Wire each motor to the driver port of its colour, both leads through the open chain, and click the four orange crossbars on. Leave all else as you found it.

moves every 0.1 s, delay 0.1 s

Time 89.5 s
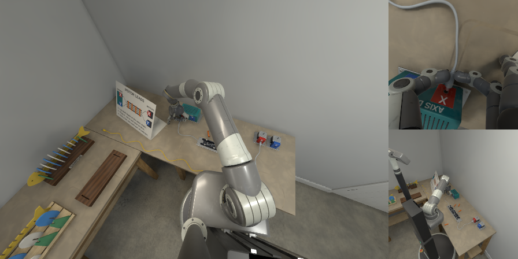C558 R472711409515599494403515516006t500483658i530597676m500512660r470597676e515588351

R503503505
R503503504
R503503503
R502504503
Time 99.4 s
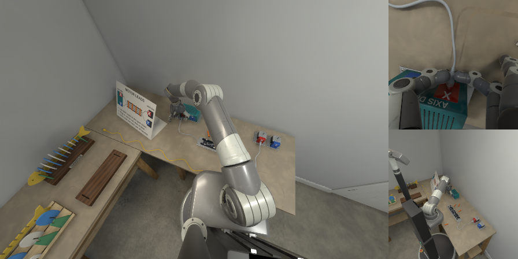C558 R474711414515599493405516526006t500483658i530597676m500512660r470598675e514591352

R507502512
R506502510
R505502507499501497500
R504503505
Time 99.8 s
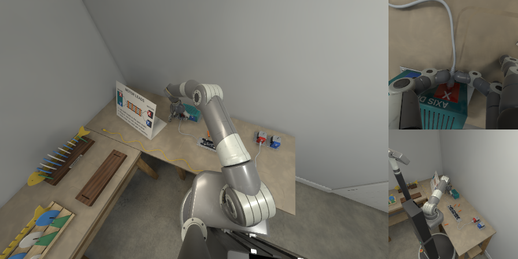C558 R474710413515599493405516526006t500483658i530597676m500512660r470598675e514590351

R504503505
R504503505
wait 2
R503503502
R501503499
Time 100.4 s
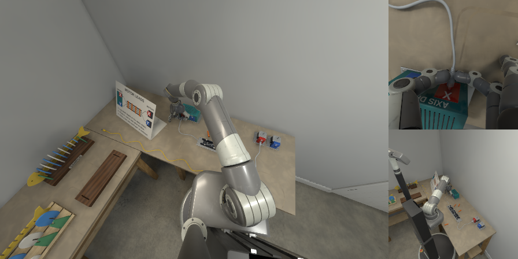C558 R474710413515599493405517527006t500483658i530597676m500512660r470599675e514590351

R500503496
R499503493
hold
hold
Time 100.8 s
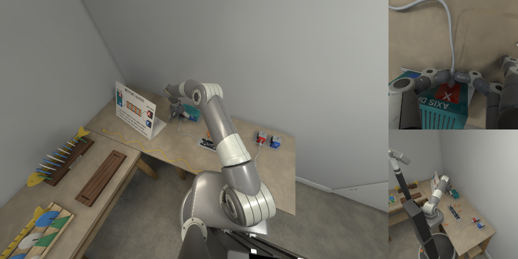C558 R473710411515599493405517527005t500483658i530597676m500512660r470599675e513588350

hold
R500502497500500501500
R499502496501502505500e514491501
R500501495503503508500e522487502
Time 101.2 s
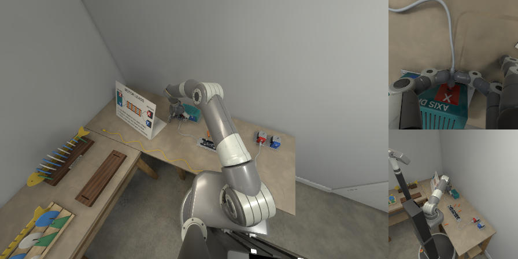C558 R473711410513599494405514529005t500483658i530597676m500512660r470597676e517586350

R499499496504504510500
R499497497504504509500
R499498497504503507500
R499499498502502504500
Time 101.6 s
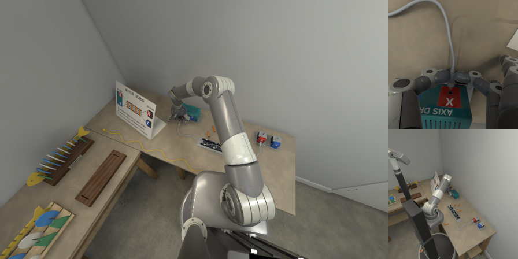C558 R472710409499600500406499535005t500483658i530597676m500512660r470595677e525579351

hold
R501499501500500501500
hold
hold
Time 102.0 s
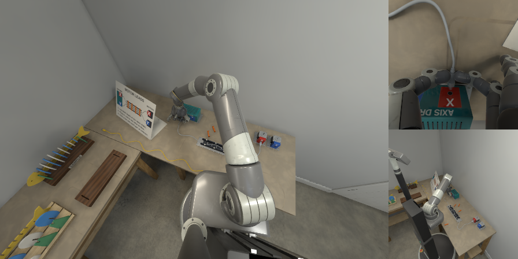C558 R472710408497600501407496535005t500483658i530597676m500512660r470595677e526579350

hold
R501501503
R503501507
R503501508
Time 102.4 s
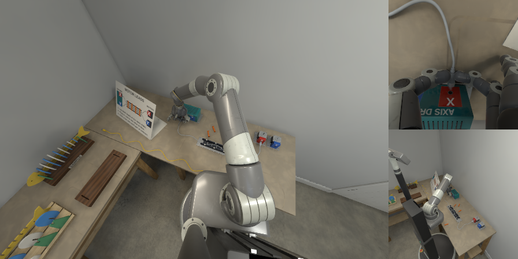C558 R473710409496600501407496535005t500483658i530597676m500512660r470595677e527580351

R502501506
R501501503
R501500503
R501500502
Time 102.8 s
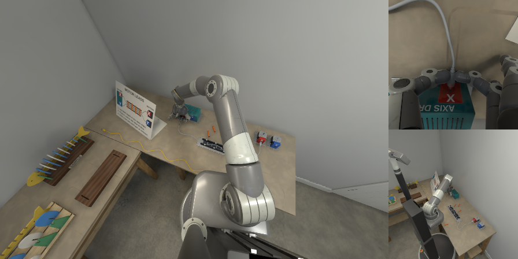C558 R474711412496600501407496535005t500483658i530597676m500512660r470595677e527581351

R501501502
R501501502
R501500503
R502499504
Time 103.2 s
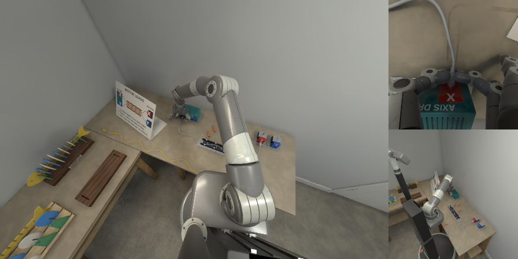C558 R474711413496600501407496535005t500483658i530597676m500512660r470595677e527582352

R503499505
R503499507
R504499508
R504499509
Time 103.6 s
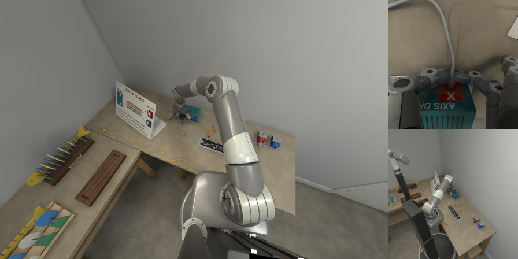C558 R474711414496600500407497536005t500483658i530597676m500512660r470595677e527583352

R505499511
hold
hold
R502499505
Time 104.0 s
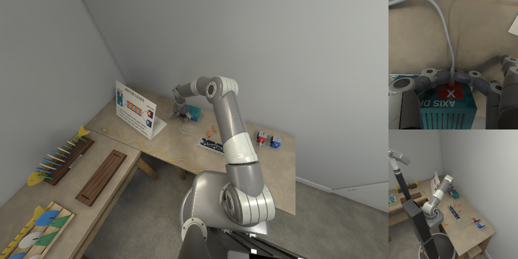C558 R475711415496600500407497536005t500483658i530597676m500512660r470595677e527583353

R502499503
R501499500
R500499498
R499500498
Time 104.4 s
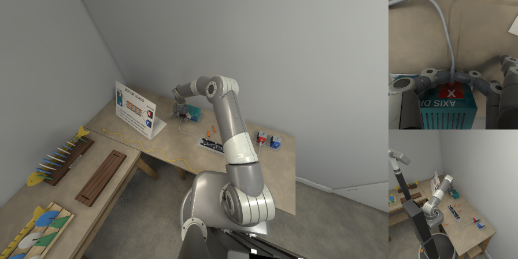C558 R475711414496600501407496535005t500483658i530597676m500512660r470595677e527582352

hold
hold
R501499501
R501498502
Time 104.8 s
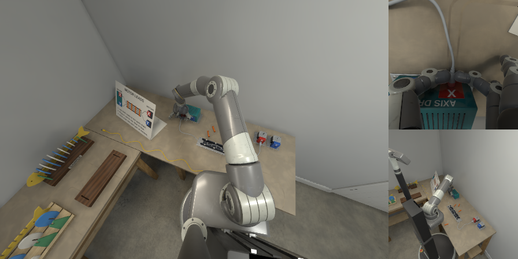C558 R475711414496600501407496535005t500483658i530597676m500512660r470595677e527582352

R502498504
R502499505
R502499506
R502498506
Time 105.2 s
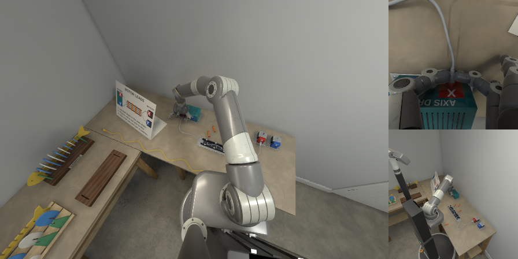C558 R475711415496600500407497536005t500483658i530597676m500512660r470595677e527583353

R501498504
R500498501
R499499499
R499499497
R499499497
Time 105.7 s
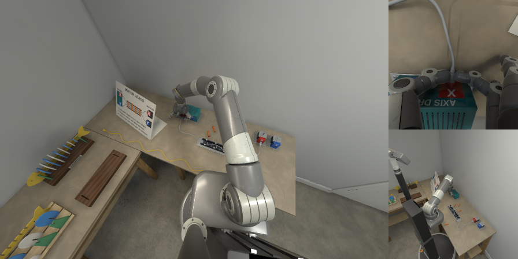C558 R475711414496600501407496535005t500483658i530597676m500512660r470595677e527582352

R499499497
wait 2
Rt500507496m500489493
Rt500501500m500499500
Rt500498500m500501500
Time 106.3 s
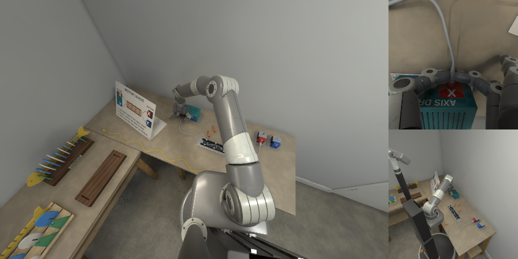C558 R475710414496600501407496535006t500483658i530597676m500512660r470595677e527582352

Rt500497500m500503500
Rt500496500m500504500
Rt500491501i500508496m500509500r500509496
Rt500492500i500516491m500508500r500517491
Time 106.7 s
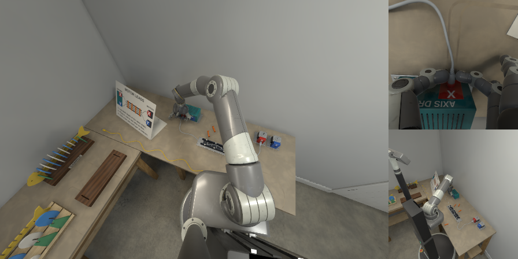C558 R474710414496600501407496535014t500479658i530598675m500516661r470596676e527582352

Rt500496499i500520487r500521487
Rt500499499i500516488r500519487
Ri500510492
Ri500508493r500509492
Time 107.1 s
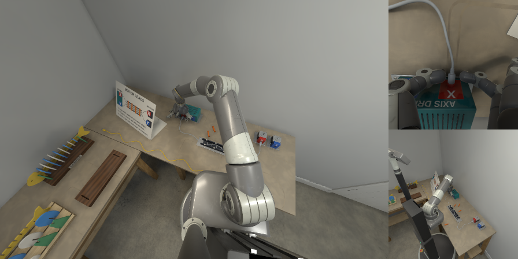C558 R474710414496600501407496535024t500475657i530615665m500522661r470619662e527582352

Ri500508493r500505495
Ri500509492
Ri500509492
hold
